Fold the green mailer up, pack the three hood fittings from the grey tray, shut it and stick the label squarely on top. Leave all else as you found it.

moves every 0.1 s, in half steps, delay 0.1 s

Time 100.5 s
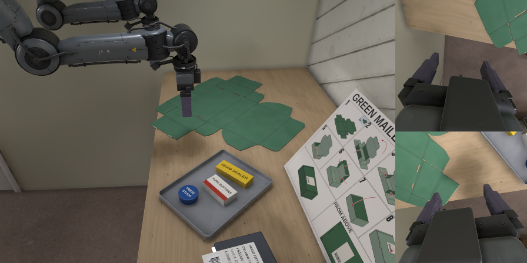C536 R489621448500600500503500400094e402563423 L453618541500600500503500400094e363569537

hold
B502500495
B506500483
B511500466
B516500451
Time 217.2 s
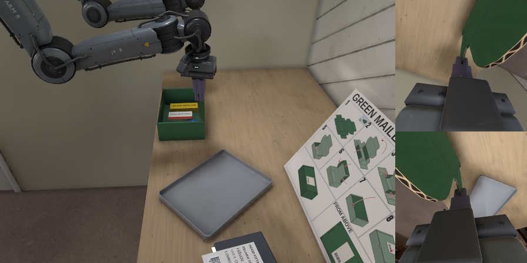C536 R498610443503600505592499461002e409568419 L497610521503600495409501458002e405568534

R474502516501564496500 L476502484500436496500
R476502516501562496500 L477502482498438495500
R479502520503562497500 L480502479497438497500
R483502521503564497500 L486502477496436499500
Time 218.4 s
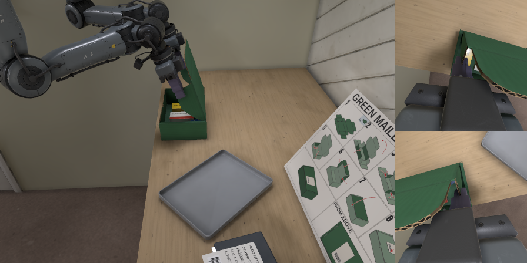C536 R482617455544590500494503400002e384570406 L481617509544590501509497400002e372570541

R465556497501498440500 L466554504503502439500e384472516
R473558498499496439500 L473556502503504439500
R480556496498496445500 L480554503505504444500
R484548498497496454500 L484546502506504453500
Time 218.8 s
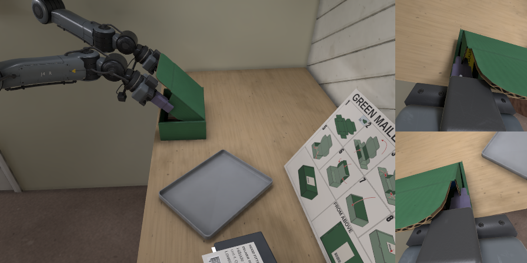C536 R474629454579561501498504400002e369567401 L474629509579561502505496400002e355565545

R493532497495496470500 L492528503508506471500
R498514495489494489500 L498512506509506489500
R505496493488492508500e510498480 L504492506510506506500
R507482494490492520520e509498471 L506478507511506520520
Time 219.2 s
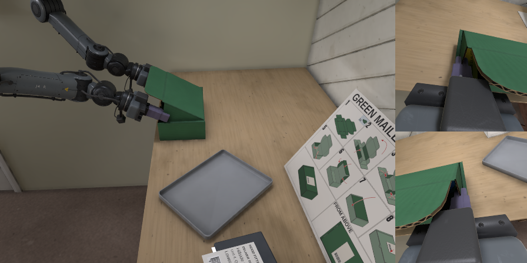C536 R473634453589546501502498400002e370567400 L472634510589547501501501400002e356565546

R507476494492496525500e505498478 L504476506510506523500
R504478495493498523500 L502480505506504522500
R503484497495498513500 L500488504505504515500
R500492500499498504500 L497496501
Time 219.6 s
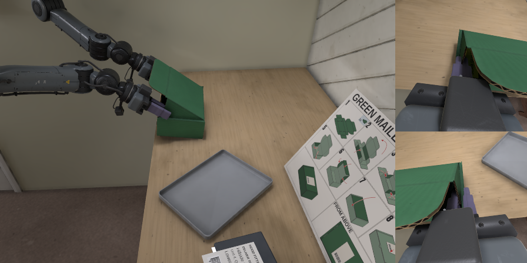C536 R474629453580560501505495400022e370567397 L473629510580560500498504400009e355565548

R489488500500500504500 L491488501503500503500
R481478499501502509500 L481476499500498506500
R476470501501502509500 L475470498499500508500
R476470501501502507500 L477470499499500508500
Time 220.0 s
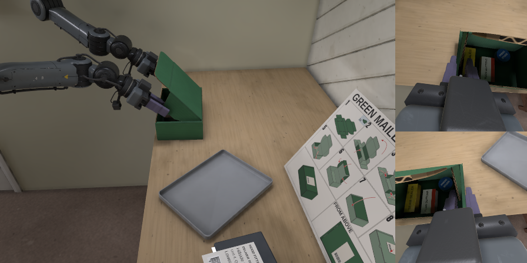C536 R471625452577564501505496400022e368566396 L470625510577564501497504400022e352563549

R485482500500500504500 L486482498500498506500
L496494499
hold
hold
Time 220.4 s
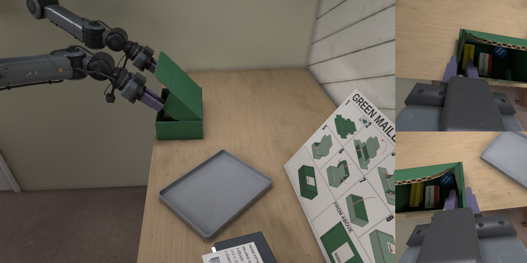C536 R468622452575566501505496400022e366566396 L468622510575567501498504400022e351563548

R467492485500500500497 L485500533
R437478470498498499500 L476502566499502502512
R436458483491482496500 L498504579497504518500
R459440501481466493500 L543500576497504535527
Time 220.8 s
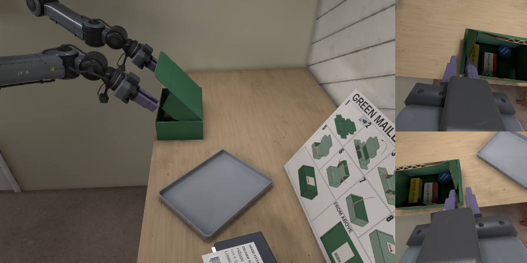C536 R459619449575566503508495400022e359561388 L464623519573569500497503400022e349560558

R487440510477456488500 L580496554498504547500
R495452517473450487505 L587496535500504554536e615552430
R497458518470446488500 L592500511499502556500
R499458519468444487507e544480438 L597504483500504554520
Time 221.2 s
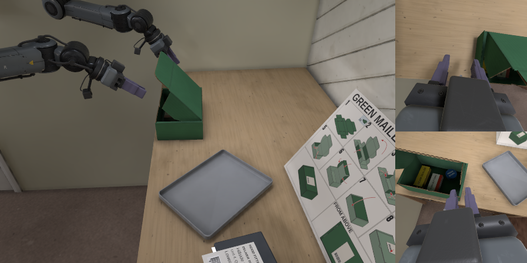C536 R455607452577562517540475412019e362556375 L481622531544590498494501400062e373569547

R501460524469442485500 L602506461502506548500
R503462529469442485500 L596508444504504543508
R503466529468442487500 L576514423503500536500
R506470528468442487504 L553518407501498529504
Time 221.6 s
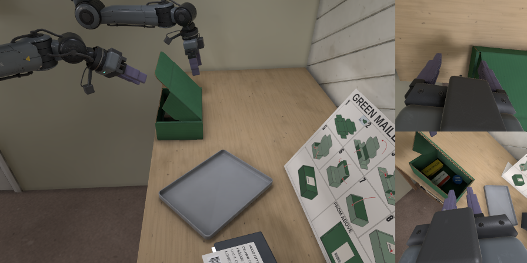C536 R455598457571561535568451446026e373552363 L502624520510599499491500400084e411566534

R513472533468440487500 L535520391502496522500
R518474540470442488500 L523520384500492515500
R524486538478456491500 L516526392500490511500
R523502533487476495500 L510536405500490511500
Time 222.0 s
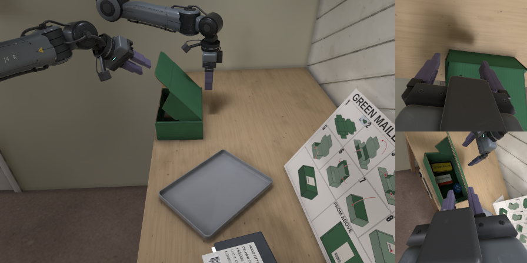C536 R459592465559564549576436492030e389549358 L509629496495600500495500400088e429556522

R521510528494490498500 L501542427500490511500
R513506516 L485546464500496506503
L476542490
L482526501499500502500
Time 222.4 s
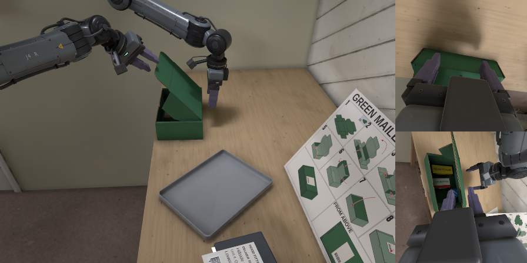C536 R463593470557566550576435500030e393552360 L508638484488599500500500400088e437549515

L497506501
hold
hold
hold
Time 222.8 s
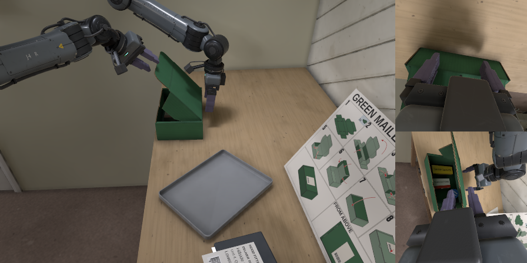C536 R462593470556566550576435500030e393551360 L507640484488599500500500400091e437548515

hold
R506510507 L494502500
R513520516500500500497 L487504501
R517526522 L484504502
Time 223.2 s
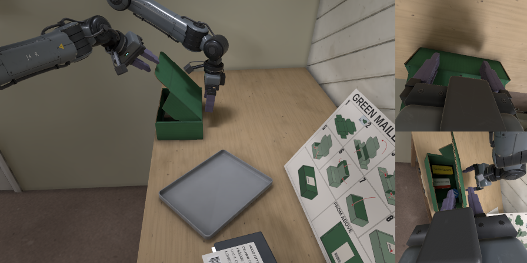C536 R463595470556566550576435500030e393553362 L506640483488599500500500400091e435550515

R519530523 L488502502
R520528521501498498500 L494502500
R516524519501498498471
R509516510
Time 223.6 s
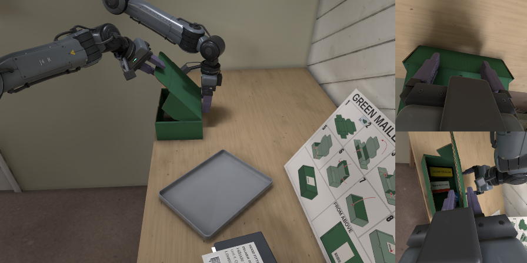C536 R468601475557565551575434500020e395557368 L504641484488599500500500400091e433552516

hold
hold
R500502500499500497500
R497504501501500481500
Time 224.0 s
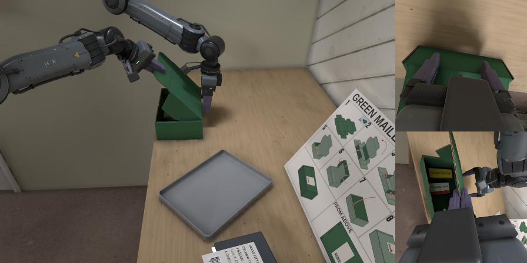C536 R468602476557565551575434501006e395557369 L504641484488599500500500400091e433552516

R496506500500500461500 L498500499
R494510500500502446500
R496510499502502436500
R499512497502502432500
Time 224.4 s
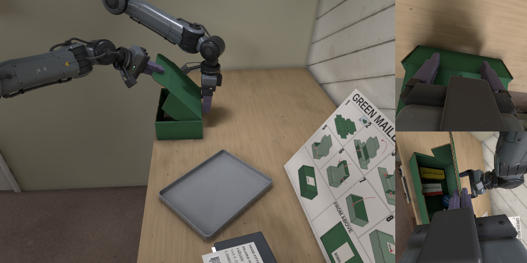C536 R467603476574544551551414500007e387559372 L504641484488599500501500400091e433552516

R503514499500502431500
R504514500502502432500
R507516499502502432500
R509514499501502434500
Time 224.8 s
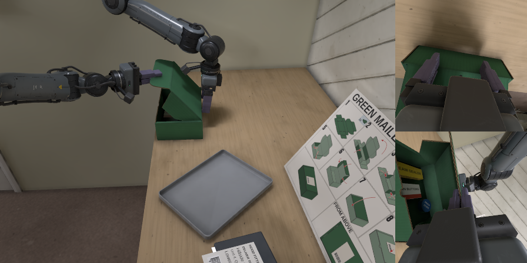C536 R467606476586502551502400499007e384565384 L504641484488599500501500400091e433552516

R511514500502502436500
R511512500502502441500
R511510500500502446511
R506510502499500470500
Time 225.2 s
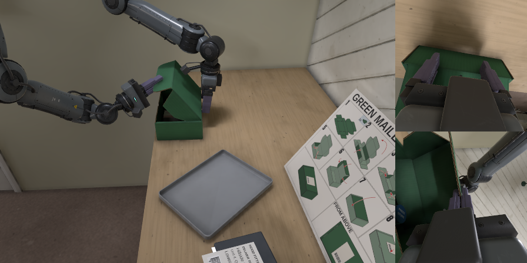C536 R468610476578462551457410499007e387571409 L504641484488599500501500400091e433552516

R504514501501500498520
R504516495501502518500
R505518498501504530511
R503522499500506539500
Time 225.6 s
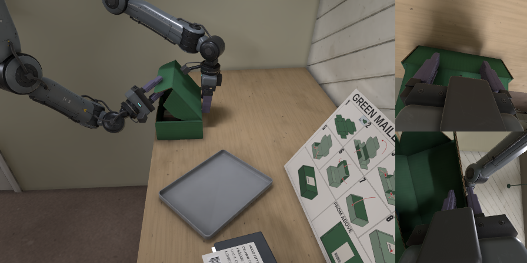C536 R470612476578463550458409499034e387570408 L504641484488599500501500400091e433552516

R498526499502508544505 L498500499500500500500
R494528500502510548500
R491530501501512552500
R491532501498514558500
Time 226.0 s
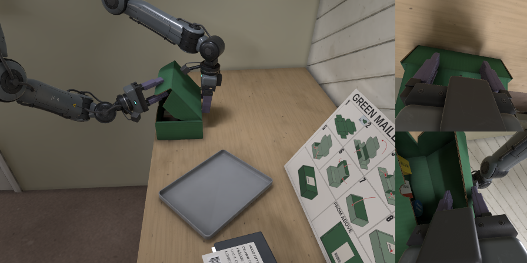C536 R468618476589491544491400499043e382569397 L504641484488599500501500400091e433552516

R489534500496514563500
R487532501495510565500
R483528500495508565500
R483528500496506559500
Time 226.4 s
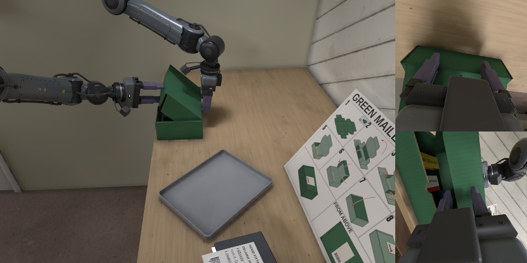C536 R465624476587534535537407500042e377567391 L504641484488599500501500400091e433552516

R483530500497504551500
R483532500496502542500
R485536500497500533500
R487540501499500523500
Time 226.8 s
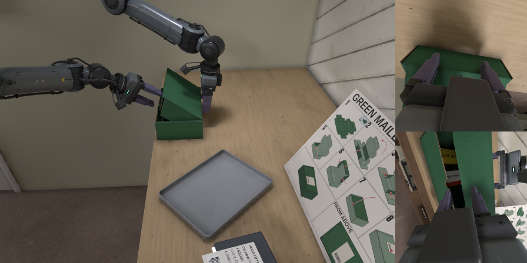C536 R460631476571563532567425501042e377566389 L504641484488599500501500400091e433552516

R489540500501500513500
R494528500501500507500
R500512500
hold
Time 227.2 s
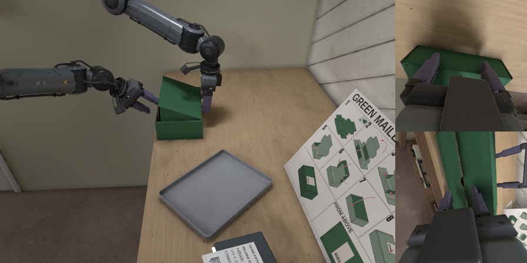C536 R457637476565569532573432500042e377566390 L504641484488599500501500400091e433552516

hold
R489496496 L501482503500498500500
R474490490501504503500 L500464504
R476484473503514519500 L482452508500498496500
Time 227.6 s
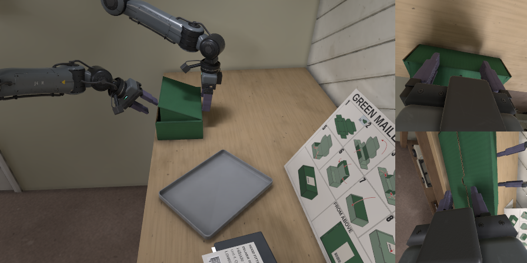C536 R454636475564570531574433499042e374566388 L504637484488599500502500400091e431554516

R491478458508524533500 L462446513501498492500
R499472444511532541500 L438454514501498487500
R502468432512536546497 L419464508500500485500
R501464412508530538500 L402472503500500489500
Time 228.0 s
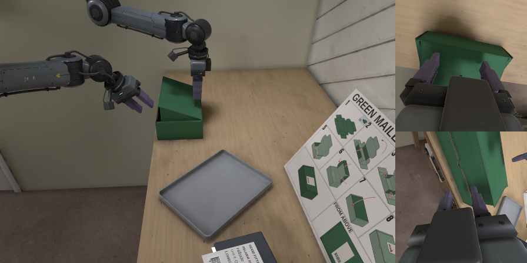C536 R453630463547585525588458476042e370563383 L492626487498600500503500400091e410566524

R506460390503518520500 L397474499
R511460377497506501496e457456440 L412488495
R515462377493498484500e469442423 L432510496502500501500
R523466380489496474500e481432413 L457528500
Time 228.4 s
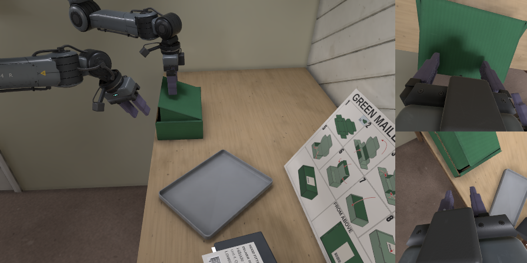C536 R454621438546586521587461471038e361553369 L472624486500600500503500400091e394570532

R528468378487496469500e485428419 L477534499
R529472376486498471500 L486538498
R526474377487502473496 L489538500
R530474376488510476500 L494536500
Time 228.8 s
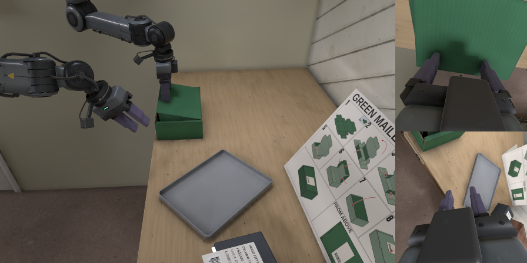C536 R460615410563576513577440477034e359537353 L469631486500600500503500400091e391570533

R532476377491522479500 L494536500
R536480379491530479500 L496532500
R538482379491534479500 L497528501
R540486378491532479500 L499518502
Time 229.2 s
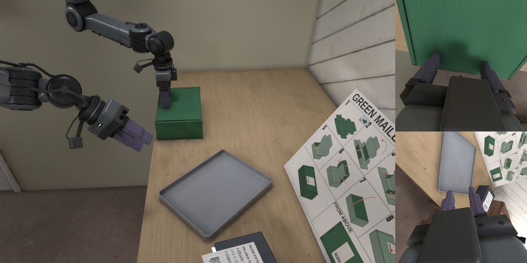C536 R467610383575565494561427468034e356531350 L468638486500600500503500400091e391570533

R540490378491526479497
R543494377487514478500
R544498380484502476496
R544500380482492475500
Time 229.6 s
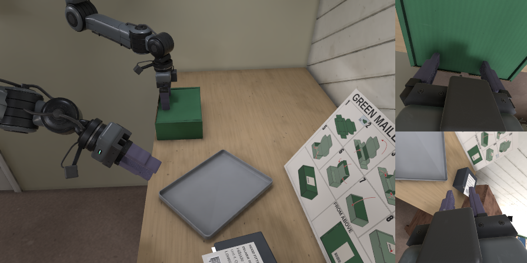C536 R477608356584550480543415469032e357532350 L468638486500600500503500400091e391570533

R545504382480484475497
R546506385476478475500
R547508389474472474500
R541510404477470478500
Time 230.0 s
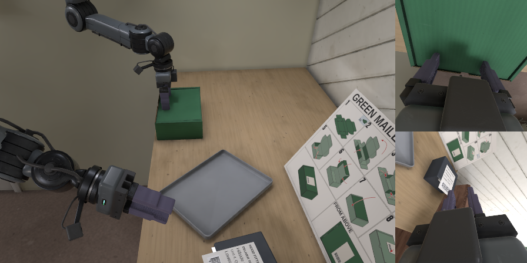C536 R487610330595530488529405492029e368536348 L468638486500600500503500400091e391570533

R531510428481474484500
R518508455487484488500
R507504481493494495500
hold
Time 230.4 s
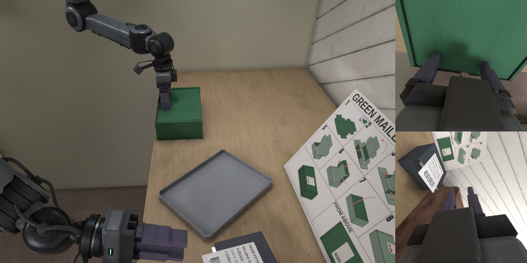C536 R492611319598520499520402505029e378541350 L468638486500600500503500400091e391570533

hold
hold
hold
L503476508
L509440515500500500493
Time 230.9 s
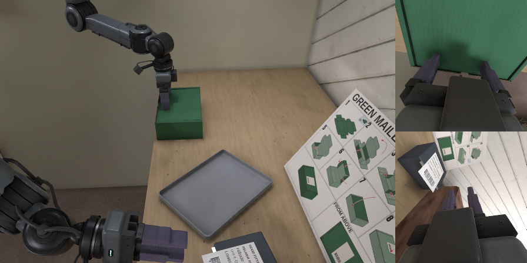C536 R492611319598520498520402505029e378540350 L468636487500600500503500400091e391570533

R500500500 L523410518499500497500
L535398521499502493479
L550400520496500488500
L561406520496500483478
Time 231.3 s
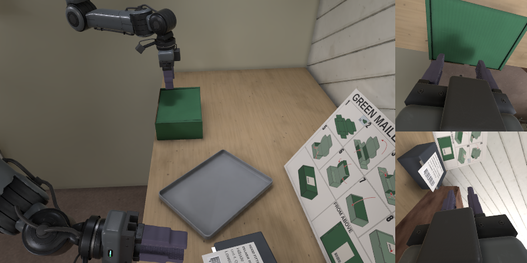C536 R492611319598520498520402505029e378540350 L476615491506600498503498400070e393570534

L570412520496500479500
L575422517494500476482
L565440515494500478500
L549460511496500483500
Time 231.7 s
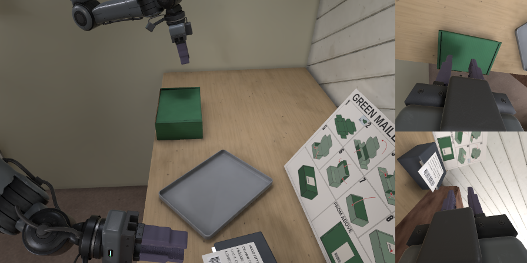C536 R492611319598520498520402505029e378540350 L491598495522597494502493400038e399569533

L526482504497500490500
L510494502
hold
hold
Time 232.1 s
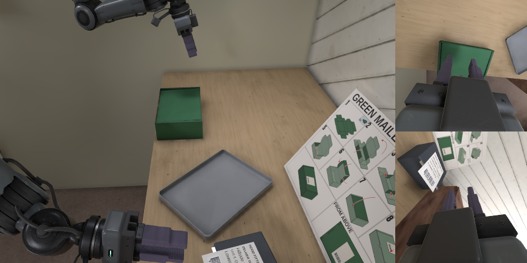C536 R492611319598520498520402505029e378540350 L494596496526596492502492400038e400569533

L498502499
R500508500e503506499 L498510499e499508502
R500524500e503522499 L500524500e500522500
R500538500e502538501 L500538500e500536500
R499548502e503546503 L500548500e497542501
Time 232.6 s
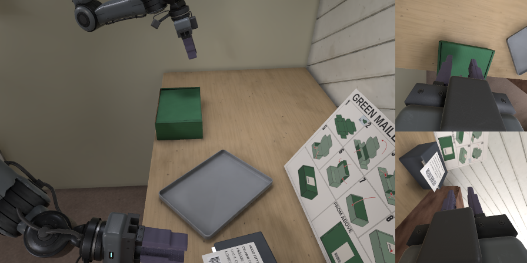C536 R492615319598520498520402505029e379545350 L494600496526596493502492400038e400574533

R500550500e505548504 L500550500e497542501
R500546500e503544503 L500546500e497542501
R500542500e501542503 L500542500e500540500
R498538499e500538500 L500538500e500538500
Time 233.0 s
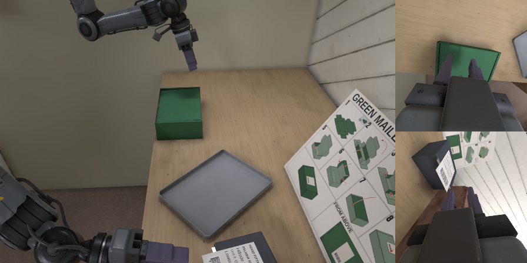C536 R492626319598520498520402505029e379555351 L494610496526596493502492400038e400583534

R500536500e499536497 L500536500e500538500
R500538500e499538497 L500536500e500540500
R500534500e497536497 L500534500e503540499
R500524500e492528493 L500524500e503536497
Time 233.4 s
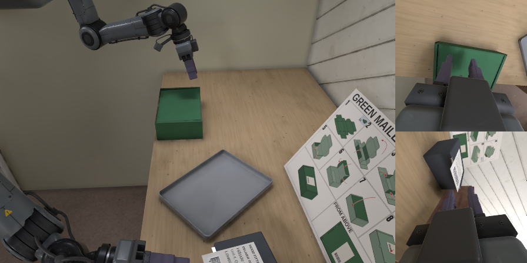C536 R492634319598520498520402505029e379564350 L494619496526596493502492400038e400592533

Le503518499
hold
hold
hold
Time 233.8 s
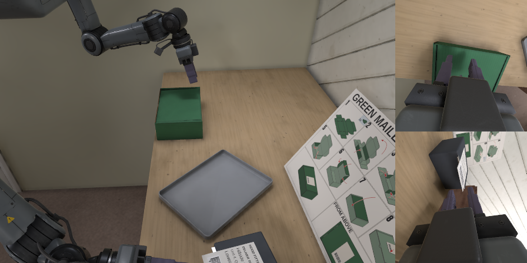C536 R492636319598520498520402505029e378565350 L494620495526596492502492400038e400594533

hold
R519502506
R540504512500498500500
R550504514
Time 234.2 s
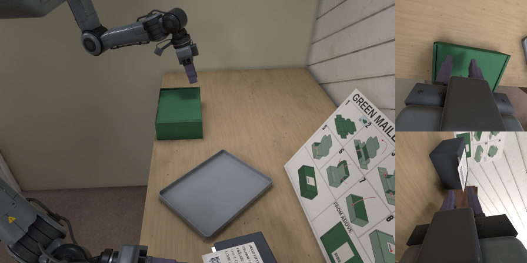C536 R495636320598520499520402505029e382566350 L494621495526596493502492400038e400594533

R547502512502500501497
R537502509
R529502508500500500500
R516502504
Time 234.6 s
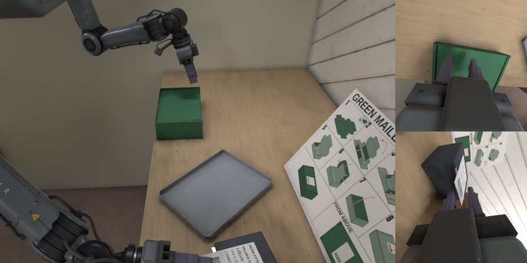C536 R504637322598520499520402505029e388569352 L494621496526596493502492400038e400594533

hold
hold
R500500500500500500474
hold
